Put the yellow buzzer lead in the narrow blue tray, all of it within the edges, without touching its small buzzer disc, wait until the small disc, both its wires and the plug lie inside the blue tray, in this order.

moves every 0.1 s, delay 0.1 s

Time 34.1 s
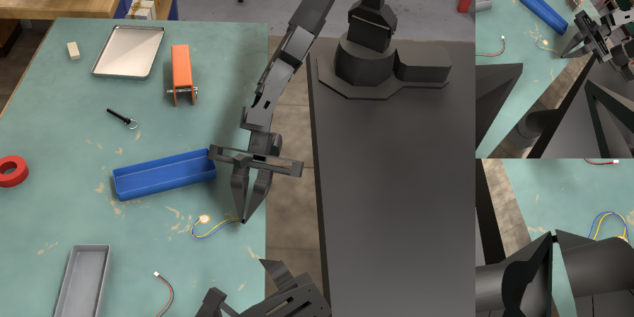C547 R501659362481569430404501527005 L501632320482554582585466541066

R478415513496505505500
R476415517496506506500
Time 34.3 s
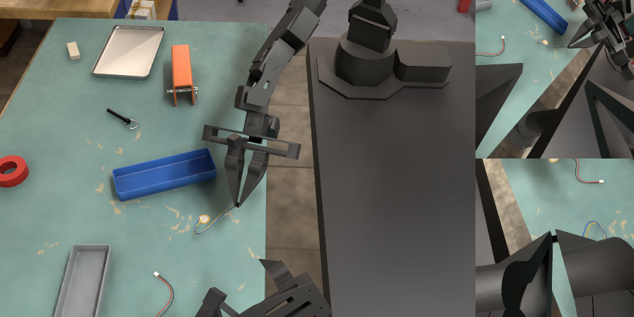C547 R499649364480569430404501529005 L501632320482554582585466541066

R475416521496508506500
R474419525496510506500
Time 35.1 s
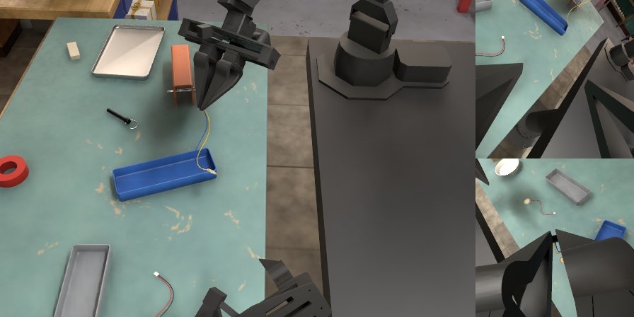C547 R486618384462566435413499550005 L501632320482554582585466541066

R491489540
R494491531
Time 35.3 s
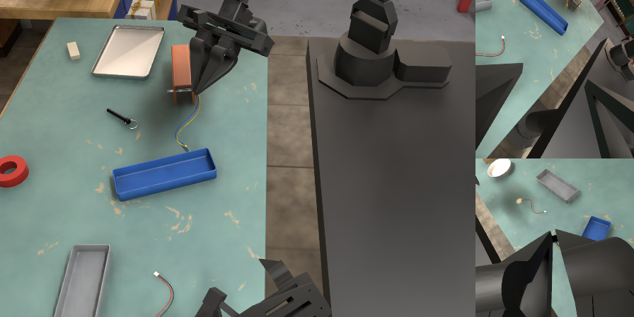C547 R484618391460566437415498552005 L501632320482554582585466541066

R497491522
R499490514
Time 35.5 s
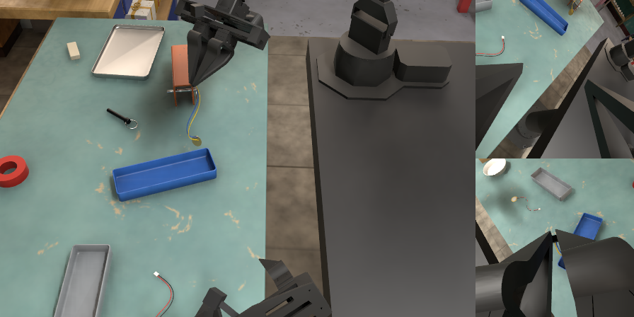C547 R483619396459566437415498553005 L501632320482554582585466541066

hold
hold
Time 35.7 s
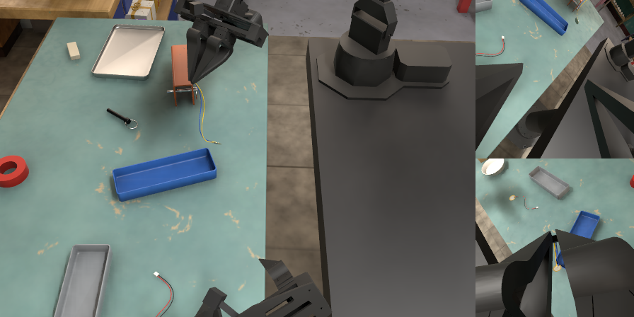C547 R483619398459566437415498553005 L501632320482554582585466541066

hold
hold
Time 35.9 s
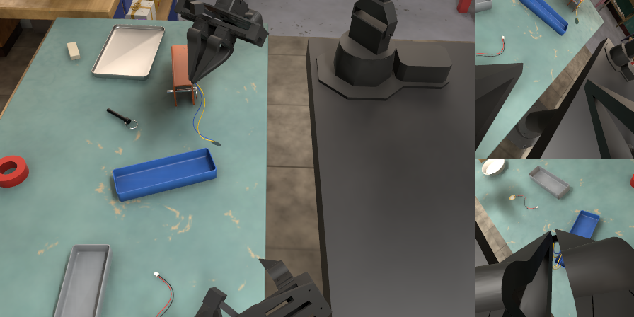C547 R483619398460566437415498553005 L501632320482554582585466541066

hold
hold
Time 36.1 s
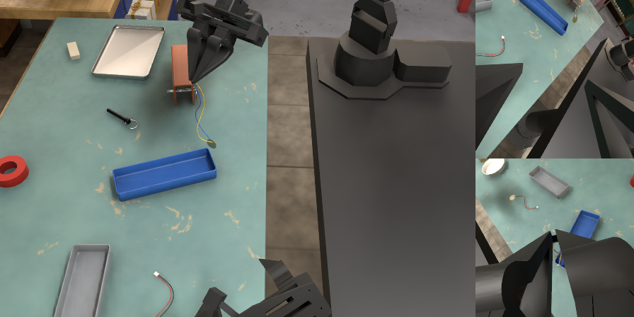C547 R483619398460566437415498553005 L501632320482554582585466541066

hold
hold
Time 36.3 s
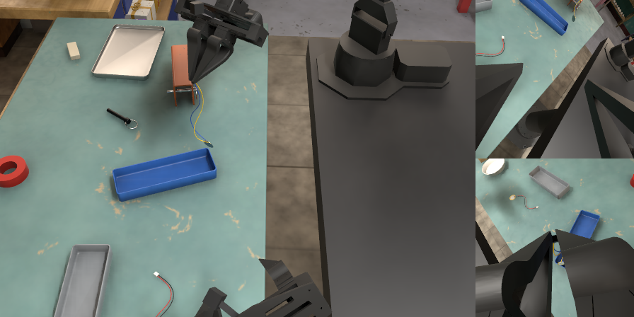C547 R483619398460566437415498553005 L501632320482554582585466541066

hold
hold
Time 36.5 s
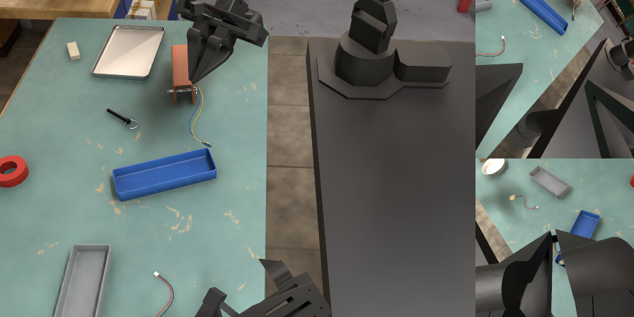C547 R483619398460566437415498553005 L501632320482554582585466541066

hold
hold
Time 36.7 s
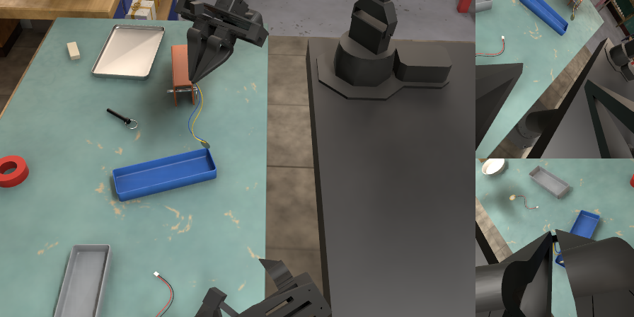C547 R483619398460566437415498553005 L501632320482554582585466541066

hold
hold
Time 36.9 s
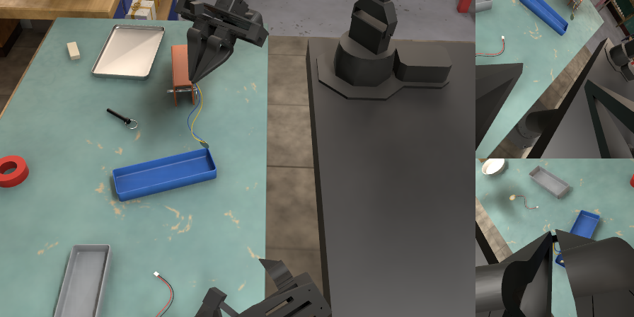C547 R483619398460566437415499553005 L501632320482554582585466541066

hold
hold
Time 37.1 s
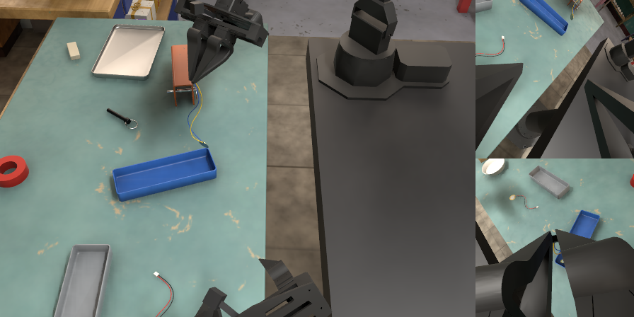C547 R483619398460566437415499553005 L501632320482554582585466541066

hold
hold
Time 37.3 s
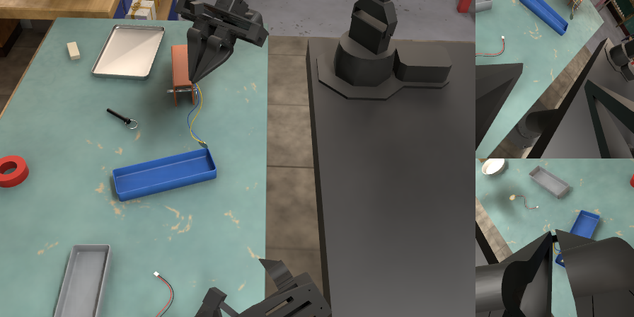C547 R483619398460566437415499553005 L501632320482554582585466541066

hold
hold
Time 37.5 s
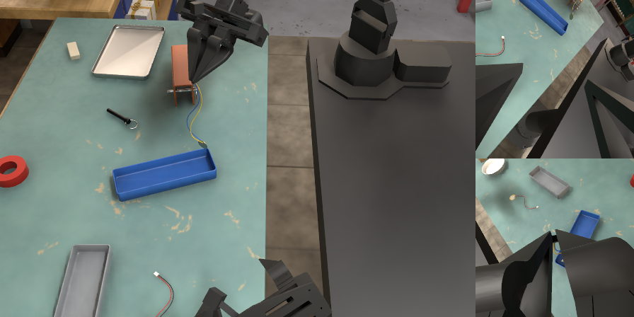C547 R483619398460566437415499553005 L501632320482554582585466541066

hold
hold
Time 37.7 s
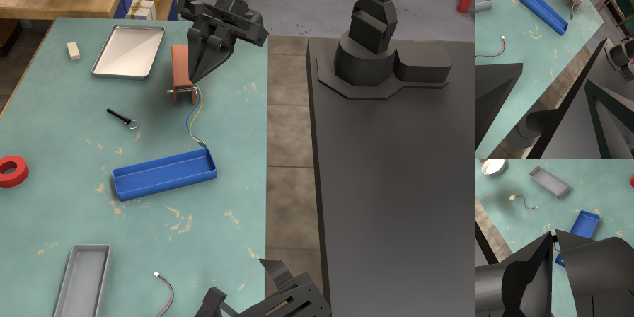C547 R483619398460566437415499553005 L501632320482554582585466541066

hold
hold
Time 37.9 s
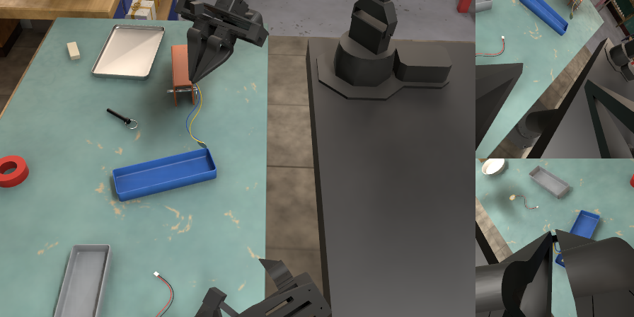C547 R483619398460566437415499553005 L501632320482554582585466541066

hold
hold
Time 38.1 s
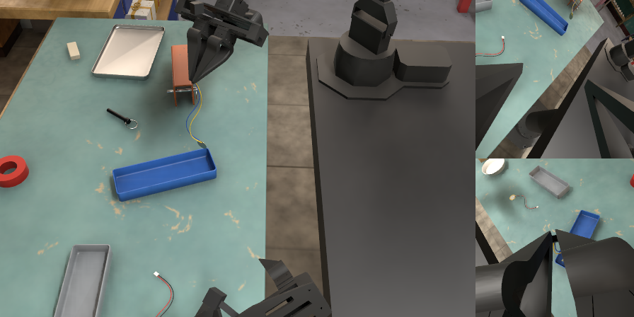C547 R483619398460566437415499553005 L501632320482554582585466541066

R498499499499501501500
R497511495501500500500
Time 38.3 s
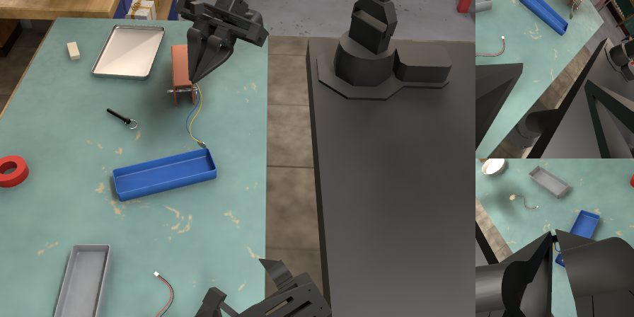C547 R483619398460566437415499553005 L501632320482554582585466541066

R496522493502501499500
R496529492502500498500
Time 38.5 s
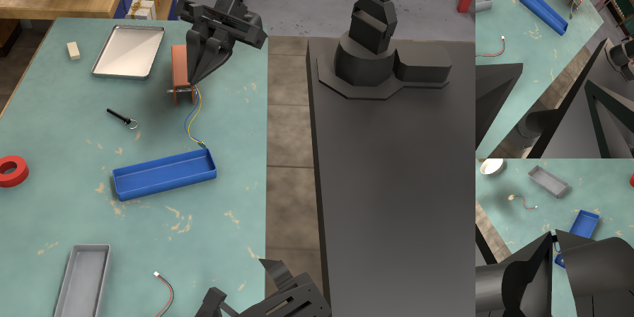C547 R482621398459567437415499553005 L501632320482554582585466541066

R494528492503501498500
R488525492504502498500
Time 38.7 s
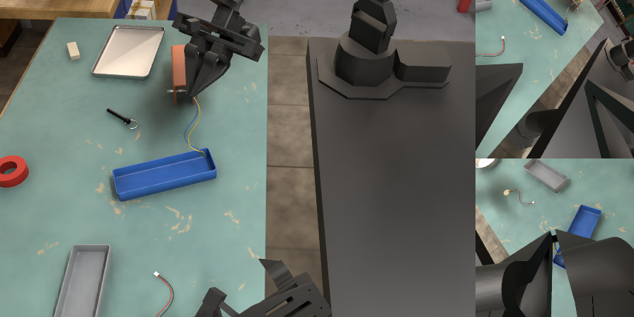C547 R481627397460569439416499553005 L501632320482554582585466541066

R478525492506503496500
R467523489507504496500
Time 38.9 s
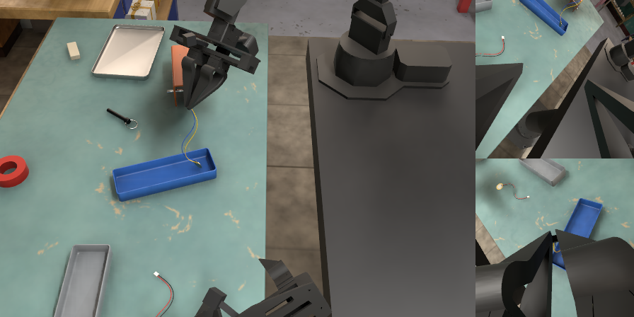C547 R480633396462572442416500555005 L501632320482554582585466541066

R460521486507503496500
R458521485507503496500
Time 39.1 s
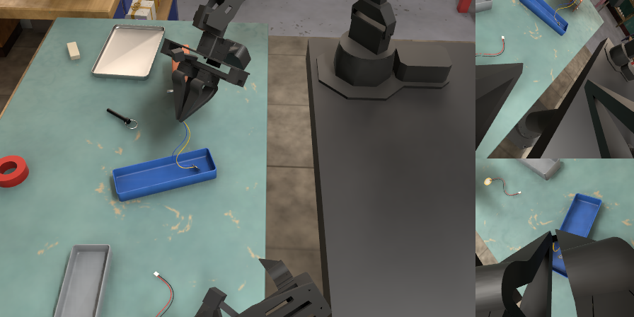C547 R475638394463576446417500556005 L501632320482554582585466541066

R459523486506503497500
R461525488506503497500
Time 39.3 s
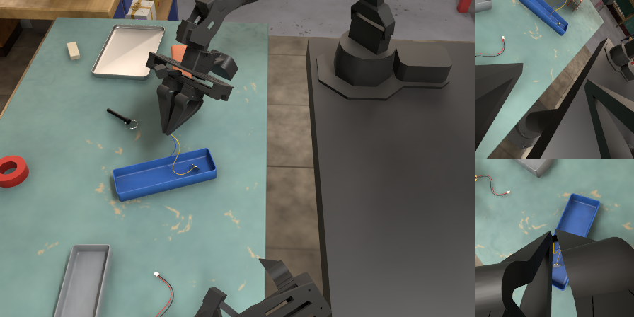C547 R469643392466579450418500557005 L500632320482554582585466541066

R464528489506503497500
R467529489506502497500
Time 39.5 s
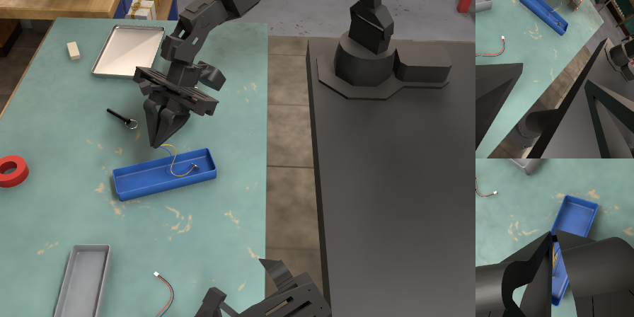C547 R464649390467582454419500558005 L500632320482554582585466541066

R471528490
R474526491
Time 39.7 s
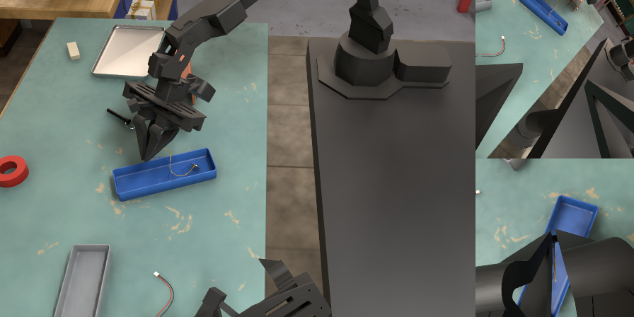C547 R460656388469585458419500559005 L500632320482554582585466541066

R477521493
R479515494
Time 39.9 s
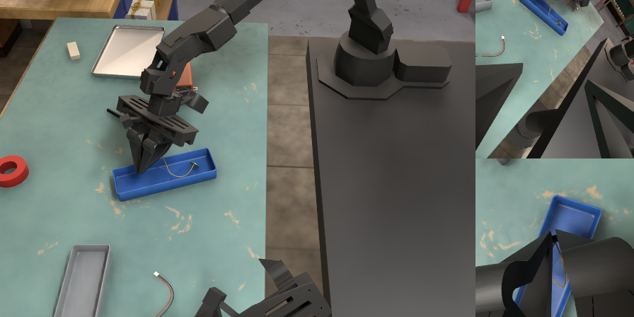C547 R457662387470586459419500559005 L500632320482554582585466541066

R482507495
R484501496
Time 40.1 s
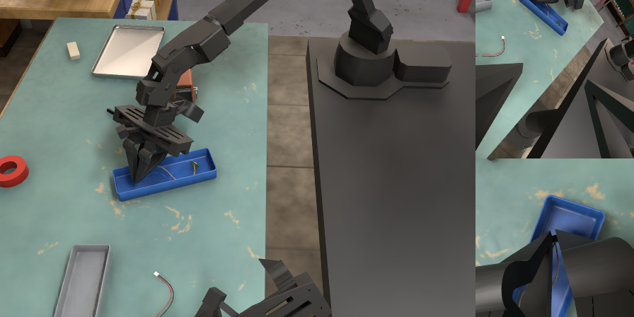C547 R455666386471586459419500559005 L500632320482554582585466541066

hold
hold
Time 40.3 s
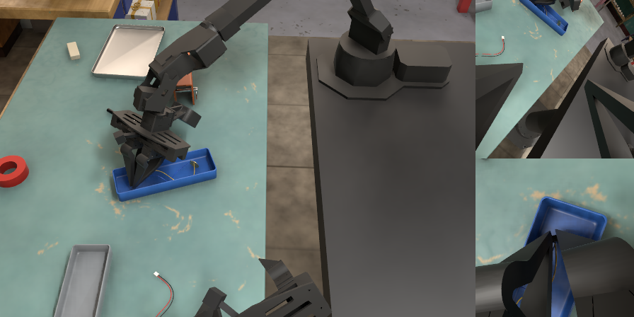C547 R454668386470586459419500559005 L500632320482554582585466541066

hold
hold
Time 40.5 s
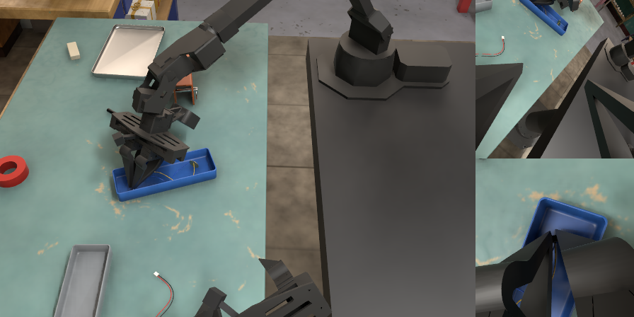C547 R453669386470586459419500559005 L500632320482554582585466541066

hold
R489489498
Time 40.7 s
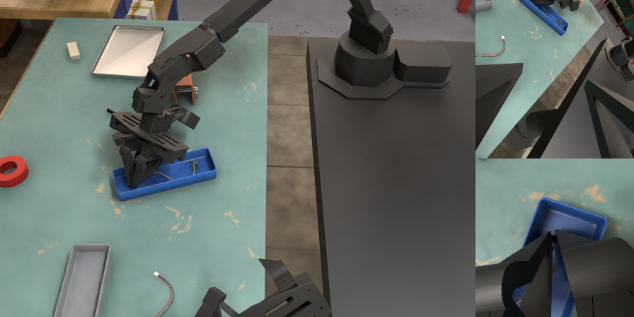C547 R453669386470586459419500559005 L500632320482554582585466541066

R486489497499500503510
R487489498499501503509
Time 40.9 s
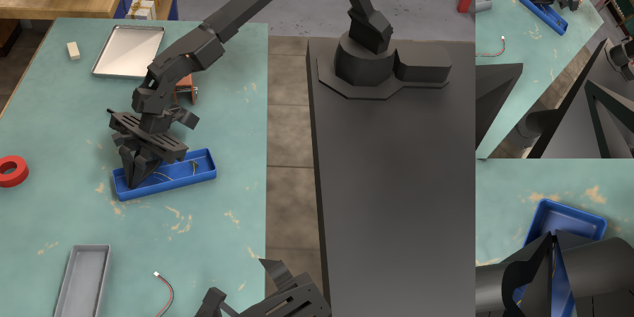C547 R453669386470586459419500559005 L500632320482554582585466541066

R489489499
R491489500499501502500
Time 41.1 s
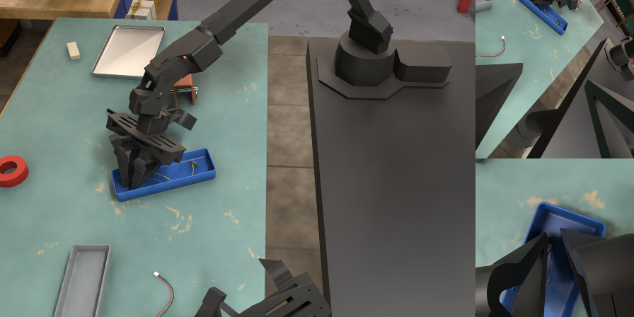C547 R452669385470586459419500559014 L500632320482554582585466541066

R492486499498501502500
R493471500497501503500
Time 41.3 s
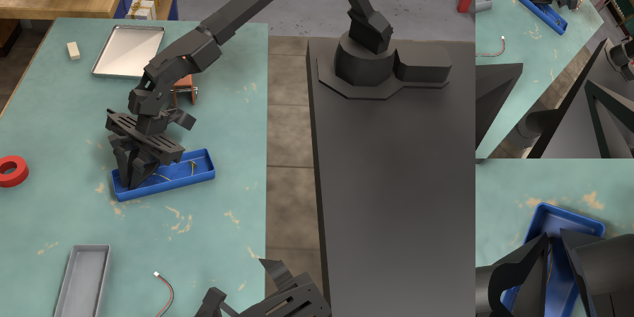C547 R452669385470586460419500559014 L500632320482554582585466541066

R495454501496501504500
R499439504
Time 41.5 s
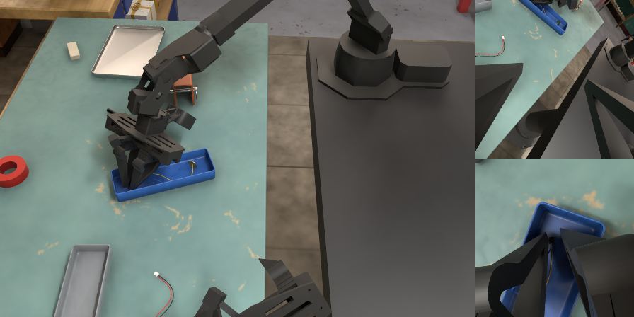C547 R452669385471587460419500559014 L500632320482554582585466541066

R503425508494501507531
R507418514490500511500
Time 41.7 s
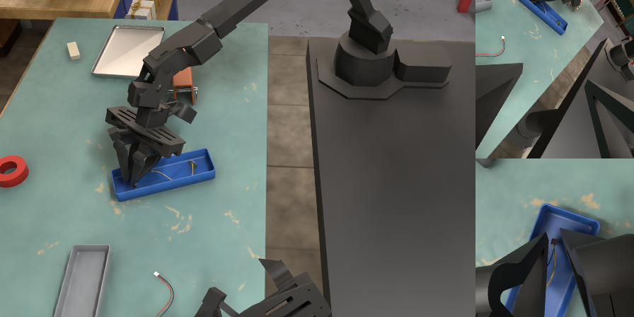C547 R453663386471587459419500559014 L500632320482554582585466541066

R511420521487499514540
R511428524487499513522
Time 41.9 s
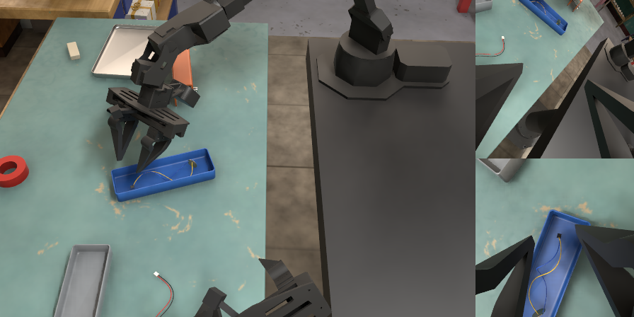C547 R455653388468584456419499558055 L500632320482554582585466541066

R510440523489501511500
R507456517
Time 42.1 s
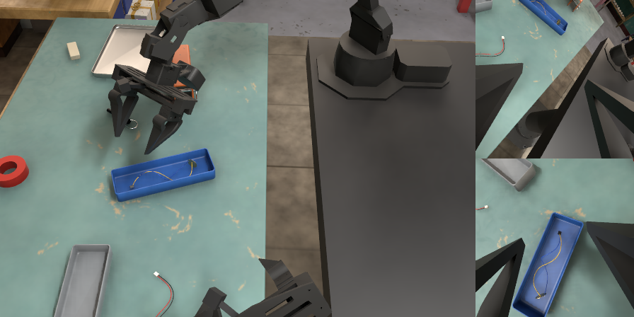C547 R456645391463579450418498557066 L500632320482554582585466541066

R504469509495501505500
hold
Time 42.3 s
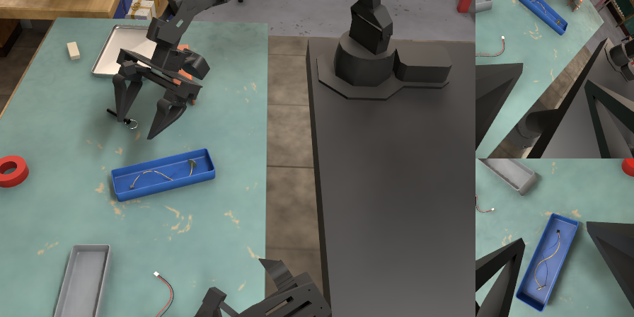C547 R458641394461576449419498558066 L500632320482554582585466541066

hold
R498481502
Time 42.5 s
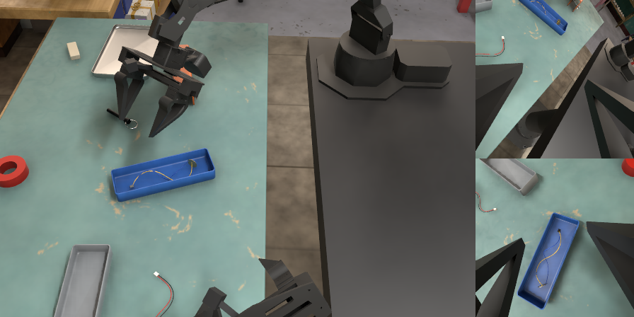C547 R458640394461576448418498558066 L500632320482554582585466541066

hold
hold
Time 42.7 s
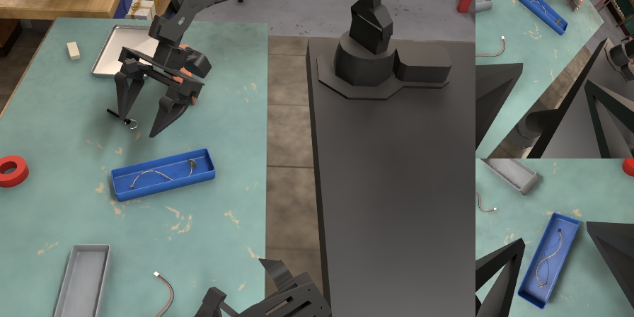C547 R458640394461576448418498558066 L500632320482554582585466541066

hold
hold
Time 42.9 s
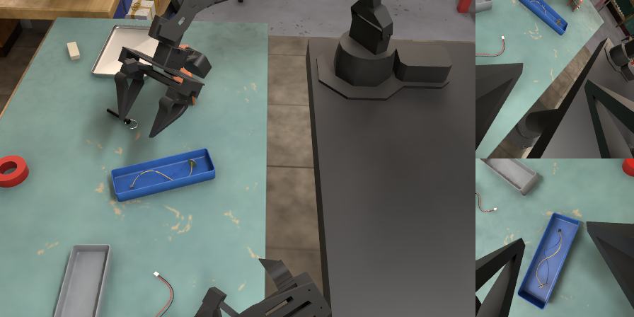C547 R458640394461576448418498558066 L500632320482554582585466541066

hold
hold
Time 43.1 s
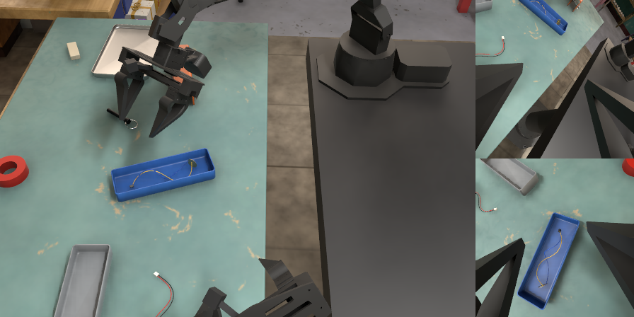C547 R458640394461576448418498558066 L500632320482554582585466541066

hold
hold
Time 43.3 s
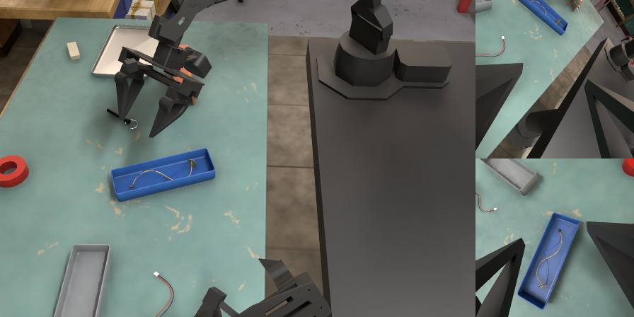C547 R458640394461576448418498558066 L500632320482554582585466541066

hold
hold
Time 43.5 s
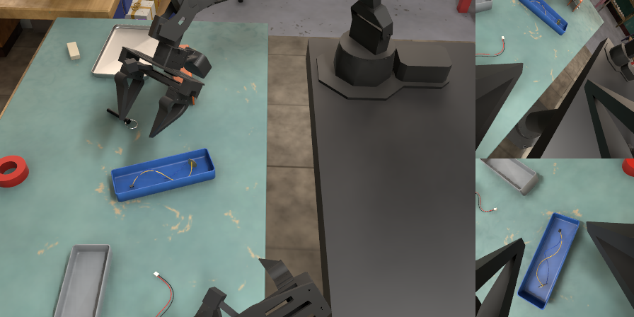C547 R458640394461576448418498558066 L500632320482554582585466541066

hold
hold
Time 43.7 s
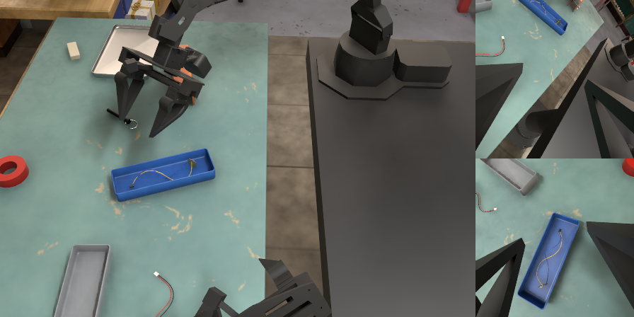C547 R458640394461576448418498558066 L500632320482554582585466541066

hold
hold
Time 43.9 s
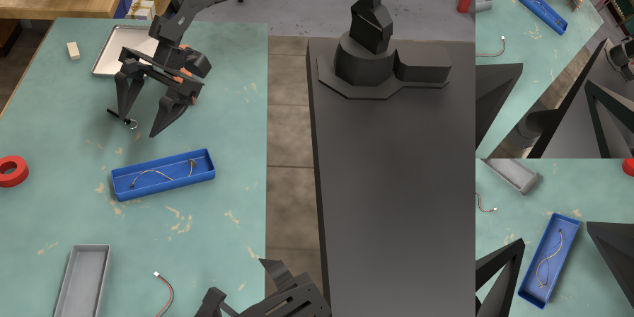C547 R458640394461576448418498558066 L500632320482554582585466541066

hold
hold
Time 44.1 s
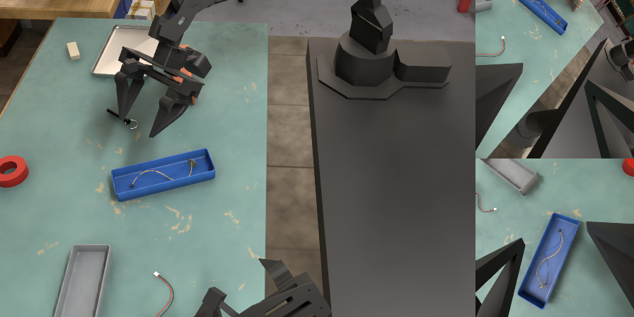C547 R458640394461576448418498558066 L500632320482554582585466541066

hold
hold
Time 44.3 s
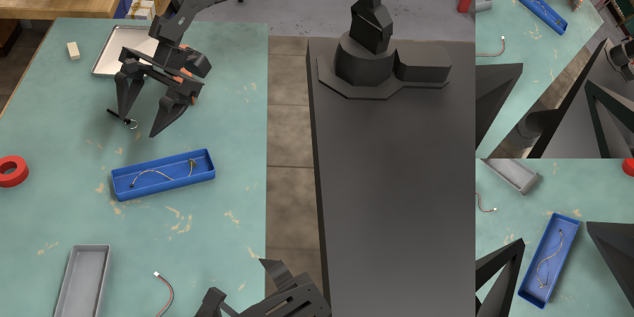C547 R458640394461576448418498558066 L500632320482554582585466541066

hold
hold
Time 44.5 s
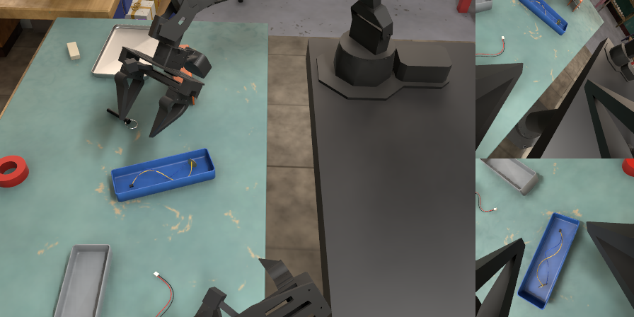C547 R458640394461576448418498558066 L500632320482554582585466541066

hold
hold
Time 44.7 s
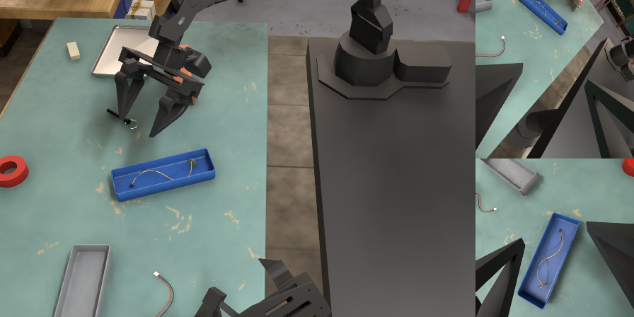C547 R458640394461576448418498558066 L500632320482554582585466541066

hold
hold
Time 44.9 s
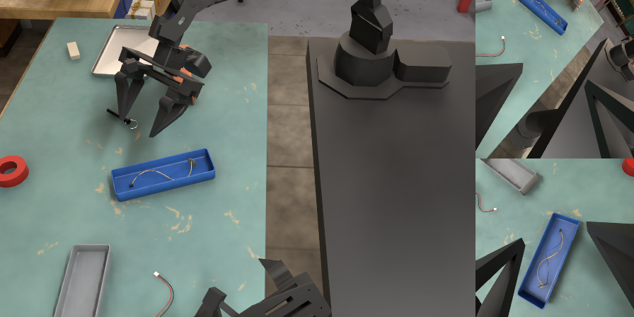C547 R458640394461576448418498558066 L500632320482554582585466541066

hold
hold
